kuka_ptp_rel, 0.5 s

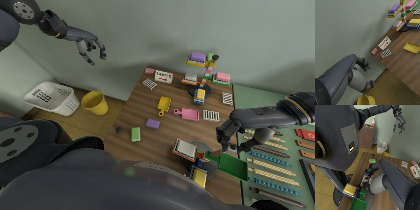R joints 49 60 -29 137 128 -88 2, 234 -153 1074, -50 4 -86, 9 100 0, 17, tips 14 31 124, 23 63 125, 7 64 124, -10 43 56, -22 42 51. L joints 73 95 -51 119 95 -72 12, 430 400 1098, 0 0 -100, -97 26 0, 37, tips 15 -21 124, 24 -73 126, 6 -73 126, -10 -40 66, -22 -39 59. Torso joints 679. Base. Head 18 57. Camera 116 22 1377, 51 17 -84, 31 -95 0

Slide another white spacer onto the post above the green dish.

R: PTP_REL {A1 -4.94, A2 3.41, A3 1.04, A4 2.64, A5 -3.39, A6 3.59, A7 -1.83}
R: GRIP(2.0)
L: PTP_REL {A1 -0.03, A2 -0.06, A3 -0.03, A4 -0.11, A5 -0.02, A6 0.02, A7 -0.06}
L: GRIP(37.0)
